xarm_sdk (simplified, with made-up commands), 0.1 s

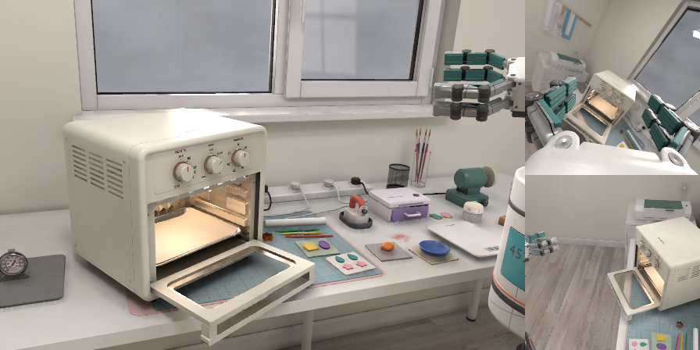R 494 56 541, 70 -72 -7, -67 -68 30, 120. Camera 1011 652 614, -34 -89 -30, -94 35 4
arm.set_servo_cartesian([494.2, 55.8, 541.0, 103.0, -72.3, 31.8])
arm.set_gripper_position(849)

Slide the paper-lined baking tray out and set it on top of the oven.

arm.set_servo_cartesian([493.7, 56.1, 520.6, 103.3, -72.4, 31.5])
